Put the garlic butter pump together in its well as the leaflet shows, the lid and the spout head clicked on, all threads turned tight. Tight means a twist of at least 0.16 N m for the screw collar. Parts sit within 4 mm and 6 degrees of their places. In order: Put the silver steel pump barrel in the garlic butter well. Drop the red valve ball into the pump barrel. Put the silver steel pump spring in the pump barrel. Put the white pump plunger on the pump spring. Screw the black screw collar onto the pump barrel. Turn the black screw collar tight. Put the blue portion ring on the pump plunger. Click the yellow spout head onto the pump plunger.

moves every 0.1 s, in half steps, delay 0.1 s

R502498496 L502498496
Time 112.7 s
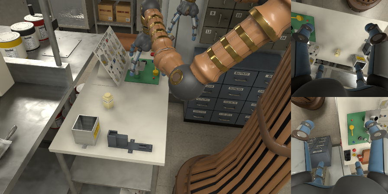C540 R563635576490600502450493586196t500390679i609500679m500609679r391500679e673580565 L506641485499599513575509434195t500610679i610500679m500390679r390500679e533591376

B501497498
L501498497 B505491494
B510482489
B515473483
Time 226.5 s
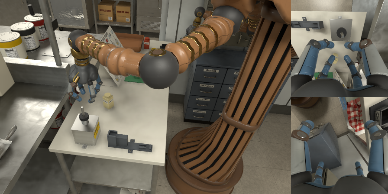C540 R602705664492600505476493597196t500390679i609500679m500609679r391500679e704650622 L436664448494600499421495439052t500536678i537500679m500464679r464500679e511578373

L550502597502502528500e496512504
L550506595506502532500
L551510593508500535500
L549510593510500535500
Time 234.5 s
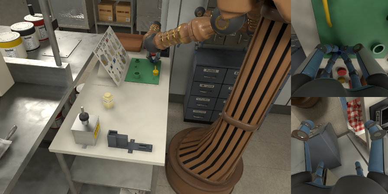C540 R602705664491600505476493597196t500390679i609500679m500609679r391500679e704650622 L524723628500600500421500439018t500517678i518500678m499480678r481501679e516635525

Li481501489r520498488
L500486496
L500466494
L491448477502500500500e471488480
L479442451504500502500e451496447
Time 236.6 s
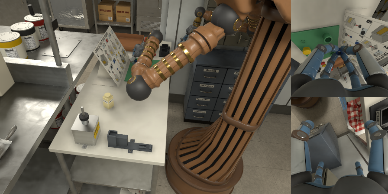C540 R602705664491600505476493597196t500390679i609500679m500609679r391500679e704650622 L489684556460582542422494438018t500517678i518500678m500480678r481500678e497638427

L456468405488496505500
L456468405488496507500
L456470405488496507500
L458470405488496505500
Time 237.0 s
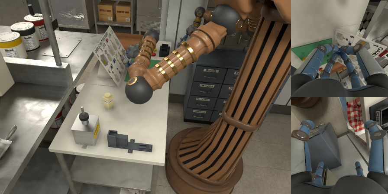C540 R602705664491600505476493597196t500390679i609500679m500609679r391500679e704650622 L479677536455583534424485436018t500517678i518500678m500480678r481500678e497627411

L458470403488494505500
L458472403486494505500
L456472405486496505500
L456472405486496503500
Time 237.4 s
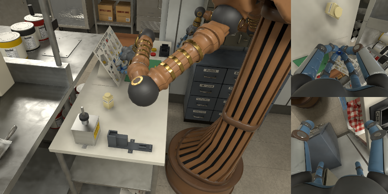C540 R602705664491600505476493597196t500390679i609500679m500609679r391500679e704650622 L469671515450583524427475436018t500517678i518500678m500480678r481500678e501616395

L458472405486496499500
L458472405486496495500m500520489r520498488
L456474405485496489500
L454474405483496481500
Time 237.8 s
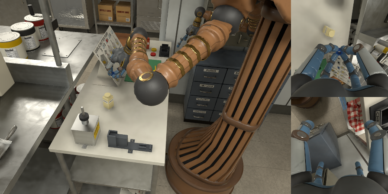C540 R602705664491600505476493597196t500390679i609500679m500609679r391500679e704650622 L459666494451586514429470437018t500517678i518500678m500480678r481500678e507602382

L456474405483498475500
L455476407486498469500
L455476407490498465500
L455476409494498466500
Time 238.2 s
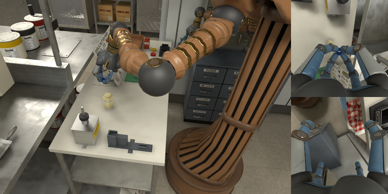C540 R602705664492600505476493597196t500390679i609500679m500609679r391500679e704650622 L448661473469595503424477439018t500517678i518500678m500480678r481500678e510586375

L453480407494500466500
L454484403496500470500
L454484403499500476500
L458490403499500482500
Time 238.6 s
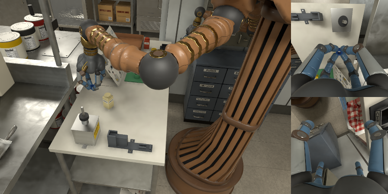C540 R602705664492600505476493597196t500390679i609500679m500609679r391500679e704650622 L438657453493600500421494439018t500517678i518500678m500480678r481500678e511579374

L461496410499500488500e504492496
L470510430e502498498
L481522453
L491528477
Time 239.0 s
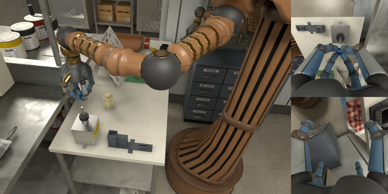C540 R602705664492600505476493597196t500390679i609500679m500609679r391500679e704650622 L430658436501600501421501439018t500517678i518500678m500480678r481500678e512578372

L498526492
L502518500
hold
hold
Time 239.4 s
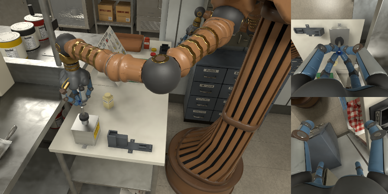C540 R602705664492600505476493597196t500390679i609500679m500609679r391500679e704650622 L429663434500600500421500439018t500517678i518500678m500480678r481500678e513581372

Li481500489m500520489r520499488
hold
hold
hold
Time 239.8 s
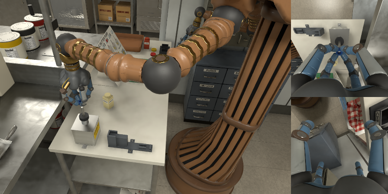C540 R602705664492600505476493597196t500390679i609500679m500609679r391500679e704650622 L429663434500600500421500439018t500517678i518500678m499480678r481500678e513581372

hold
L504496502
L506496504
L504498502
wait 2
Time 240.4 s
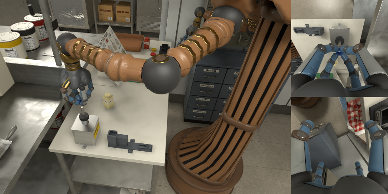C540 R602705664492600505476493597196t500390679i609500679m500609679r391500679e704650622 L429663434500600500421500439018t500517678i518500678m499480678r481500678e513581372

L502514500
L502528500
L504528500
L504520500e496506504
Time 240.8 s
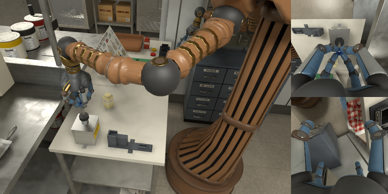C540 R602705664492600505476493597196t500390679i609500679m500609679r391500679e704650622 L429667434500600500421500439018t500517678i518500678m499480678r481500678e513584373

L504518500
L502514500i481501489r520497488
L502508500
hold
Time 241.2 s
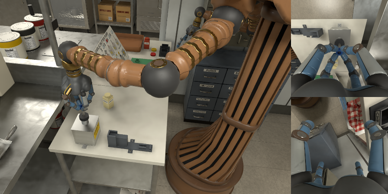C540 R602705664492600505476493597196t500390679i609500679m500609679r391500679e704650622 L429671434500600500421500439018t500517678i518500678m499480678r481500678e513585373

hold
hold
L502514500
L502532500
L504540500
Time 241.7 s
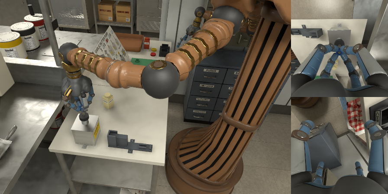C540 R602705664492600505476493597196t500390679i609500679m500609679r391500679e704650622 L429674434500600500421500439018t500517678i518500678m499480678r481500678e513586373

L504538500
L502530500
L502520500
L504508500e496500504
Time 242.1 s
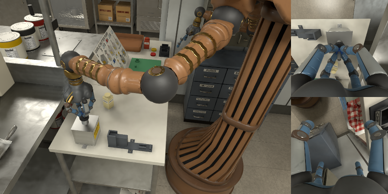C540 R602705664492600505476493597196t500390679i609500679m500609679r391500679e704650622 L429682434500600500421500439018t500517678i518500678m499480678r481500678e513592374

L504502500
hold
hold
L502496500t500490495i485501492m500515492r516498491
L502494500t500497498i495500497m500505497r506499497
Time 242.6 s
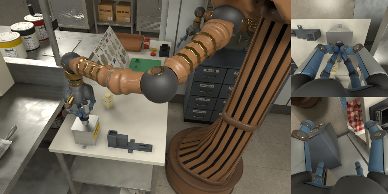C540 R602705664492600505476493597196t500390679i609500679m500609679r391500679e704650622 L429683434500600500421500439018t500517678i518500678m499480678r481500678e512592374

Lt500501500i501500500m500499500r499500500
Lt500501500i501500500m500499500r499500500
Lt500502500i501500500m500499500r498500500
Lt500502499i502500499m500498499r498500499
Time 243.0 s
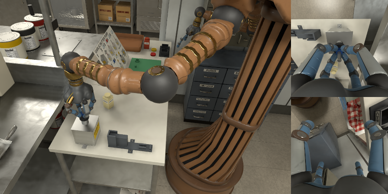C540 R602705664492600505476493597196t500390679i609500679m500609679r391500679e704650622 L429682434500600500421500439022t500519679i520500679m499478679r479500679e512592374

Lt500506499i506500499m500495499r495500499
Lt500507500i507500500m500493500r494500500
Lt500506501m500495501
L502494500t500504501i504500501r496500501
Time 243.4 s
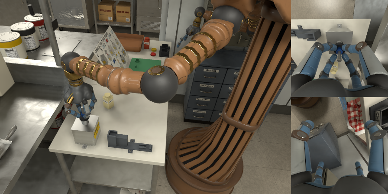C540 R602705664492600505476493597196t500390679i609500679m500609679r391500679e704650622 L429682434500600500421500439033t500526678i526500678m499473678r474500678e512592374

L502476500t500508500i508500500m501494500r492500500
L502456500t500513500i512500500m501489500r488500500
L504444500t500511500
L506442504500498500500e496468498
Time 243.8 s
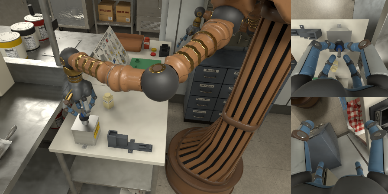C540 R602705664492600505476493597196t500390679i609500679m500609679r391500679e704650622 L429676434500600500421500439051t500536679i535500678m500465679r465500678e513589373

L513444515500496500500e496466498
L524450533500492502500
L540466561500488508500
L555482583499484512500
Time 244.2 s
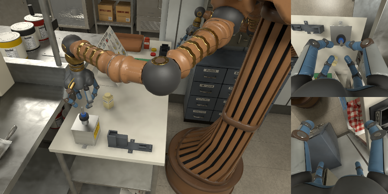C540 R602705664492600505476493597196t500390679i609500679m500609679r391500679e704650622 L433665439498600499424498435059t500540679i539500679m500461679r461500679e513583372

L563496592501482518500e504506496
L563502592505482524500
L561506586506482528500
L557508580510482531500
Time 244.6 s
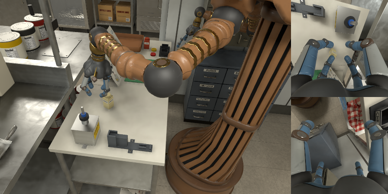C540 R602705664492600505476493597196t500390679i609500679m500609679r391500679e704650622 L446665459482598500434488426060t500540679i539500679m500461679r461500679e514584371

L556510575512482531500
L554512573514482529500
L554512577519482525500
L555514579523480521500
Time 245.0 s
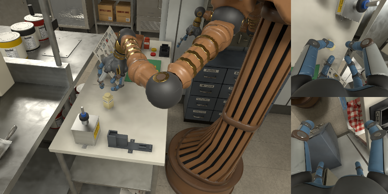C540 R602705664492600505476493597196t500390679i609500679m500609679r391500679e704650622 L457667475460592505449482416060t500540679i539500679m500461679r461500679e516595372

L555516579527478516500
L555518581529478510500
L557518582528478502500
L557518582528478496500
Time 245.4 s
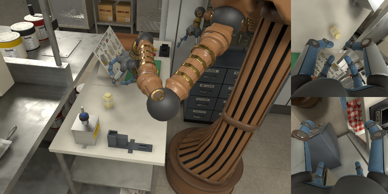C540 R602705664492600505476493597196t500390679i609500679m500609679r391500679e704650622 L469670493450585515465497406060t500540679i539500679m500461679r461500679e517615378

L553518581529476492500
L553520581527476490500
L553520579527478488500
L552520577525478485500
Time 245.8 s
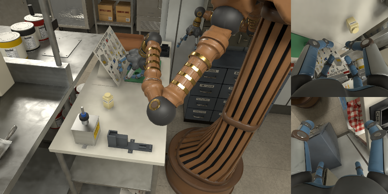C540 R602705664492600505476493597196t500390679i609500679m500609679r391500679e704650622 L481675512453585524483518403060t500540679i539500679m500461679r461500679e518636391

L552520577523476483500
L551522579521476479500
L551522581516478475500
L551522579510480473500
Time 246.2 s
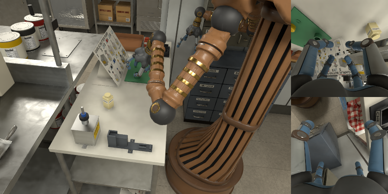C540 R602705664492600505476493597196t500390679i609500679m500609679r391500679e704650622 L492679529460587530505535406060t500540679i539500679m500461679r461500679e522653408

L547522579504478472500
L546522575500480472500
L544522567494482474500
L539520558489484475500e492516602
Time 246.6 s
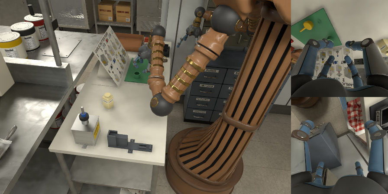C540 R602705664492600505476493597196t500390679i609500679m500609679r391500679e704650622 L503685546476594526527532409060t500540679i539500679m500461679r461500679e524666432

L537520556487486477500e465488586
L537520558487486481500e439466575
L536522560487486481500e429456574
L542526569487484483500e431448582
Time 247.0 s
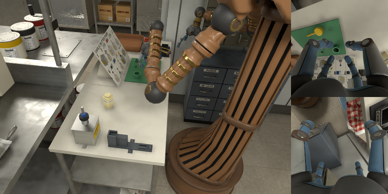C540 R602705664492600505476493597196t500390679i609500679m500609679r391500679e704650622 L512690559489599513542516411060t500540679i539500679m500461679r461500679e517664452

L548532577487482485500e436442592
L549538579489484487500e442438593
L548544575492486492500e451438587
L535544556496488496500e466450564
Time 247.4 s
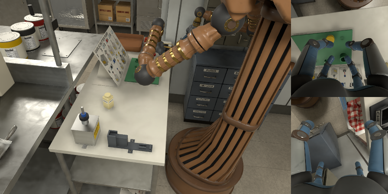C540 R602706664492600505476493597196t500390679i609500679m500609679r391500679e704650622 L523698575498600501554502416060t500540679i539500679m500461679r461500679e504652473

L524544535500490498500e492480536
L511540515504494498500e507504510
L504534502e508510496
L498520496
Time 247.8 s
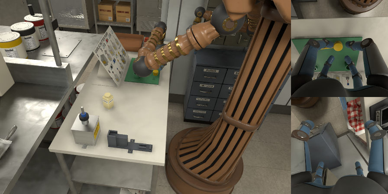C540 R602705664491600505476493597196t500390679i609500679m500609679r391500679e704650622 L528707583500600499559499420060t500540679i539500679m500461679r461500679e501647483

hold
hold
L500498498500500500500
hold
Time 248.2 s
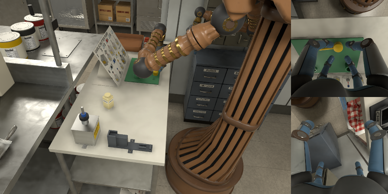C540 R602705664491600505476493597196t500390679i609500679m500609679r391500679e704650622 L528709582500600500559500419060t500540679i539500679m500461679r461500679e502648482

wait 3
L500500496
L500500494
hold
hold
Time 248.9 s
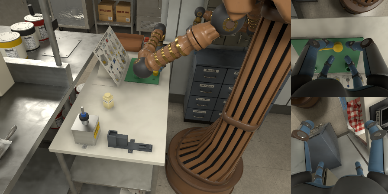C540 R602705664491600505476493597196t500390679i609500679m500609679r391500679e704650622 L528709582500600500559500419060t500540679i539500679m500461679r461500679e502648481

hold
L496516504
L491536510
L494542506
L498538500
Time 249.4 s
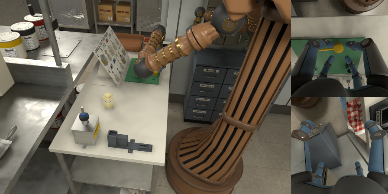C540 R602705664491600505476493597196t500390679i609500679m500609679r391500679e704650622 L527713583500600500559500419060t500540679i539500679m500461679r461500679e503649482

L500530496
L500522496
L502512498
hold
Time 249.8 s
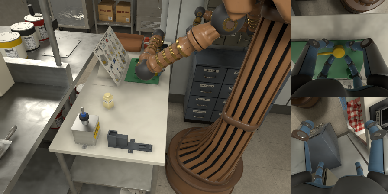C540 R602705664491600505476493597196t500390679i609500679m500609679r391500679e704650622 L526720584500600500559500419060t500540679i539500679m500461679r461500679e505651482

hold
hold
L500498496t500495500i495500500m500505500r505500500
hold
Lm500505500
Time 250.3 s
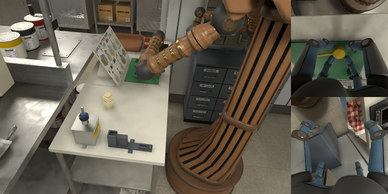C540 R602705664491600505476493597196t500390679i609500679m500609679r391500679e704650622 L526721584500600500559500419058t500539679i539500679m500461679r461500679e505651481

Lt500495500i495500500m500505500r505500500
Li495500500m500505500r505500500
Lt500496500i495500500m500505500r505500500
Lt500495500i495500500m500505500r505500500
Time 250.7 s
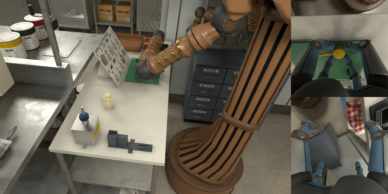C540 R602705664491600505476493597196t500390679i609500679m500609679r391500679e704650622 L526721584500600500559500419045t500532679i533500679m500468679r467500679e505651481

Li498500500m500501500r505500500
Lt500495500i500500499r505500500
Lt500499500i498500499m500503499r501500499
Lt500490495i483500492m500518492r515500492
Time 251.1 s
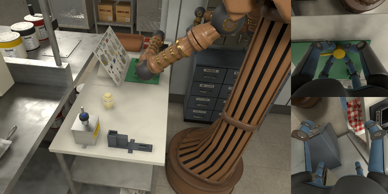C540 R602705664491600505476493597196t500390679i609500679m500609679r391500679e704650622 L526721583500600500559500419039t500528679i531500679m500469679r472500680e505651481

Lt500483490i471500485m500530484r526500485
Lt500481489i470500484m500530483r528500484
Lt500482490r527500485
Li472499485r526500485
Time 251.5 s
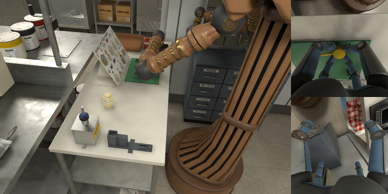C540 R602705664491600505476493597196t500390679i609500679m500609679r391500679e704650622 L526721584500600500559500419035t500526678i528500678m500472679r474500678e505651481

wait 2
L498476496
L495452490502504500500e480482497
L482438467504510502500e470476468
L467436442506514504500t500482489i470499483m501531482r528499483e470478438
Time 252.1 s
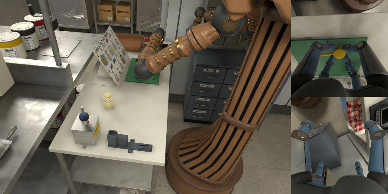C540 R602706664491600505476493597196t500390679i609500679m500609679r391500679e704650622 L525715582499600501557501418035t500526678i528500678m500472679r474500678e503649481

L456438423510516507500t500479488i467499480m501534479r531499481e471480410
L451444415513518511500t500477486i464499477m501537476r535499478e474478392
L451450415517520517500t500476485i462499475m501539474r536500476e479474381
L455454415519520521500i462499476e487472375
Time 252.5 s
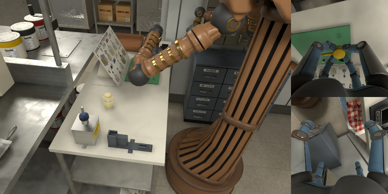C540 R602705664491600505476493597196t500390679i609500679m500609679r391500679e704650622 L515702567493599511546513412034t500526677i528500678m500472679r474500678e497645461

L457458419519518525500r536500477e493468379
L458462423516518527500
L458464425512520529500t500481490i468499482m501533481r529500483
L458466423506520528500t500482490i471499483m501531482r527500484
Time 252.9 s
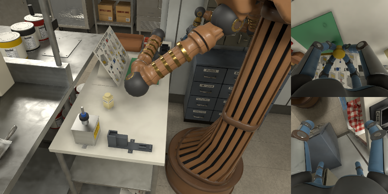C540 R602705664491600505476493597196t500390679i609500679m500609679r391500679e704650622 L505693550477593527528533410034t500526677i528500678m500472679r474500678e495638434

L457464421500522530500
L455464421494522530500t500483491i472498484m502529483r526499485e493422415
L453464419488522525500t500481489i468498482m502533481r529499483
L451464419485524523500t500478488i465498479m501536478r532500480
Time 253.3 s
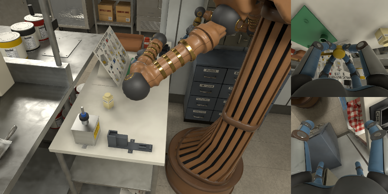C540 R602705664491600505476493597196t500390679i609500679m500609679r391500679e704650622 L494685534461586532504536407035t500526678i528500678m500472679r474500678e495624413

L453466421479524521500t500476485i462498475m501539474r536500477
L453466421475524517500
L452468423475524515500e495388458
L452468423475522513500
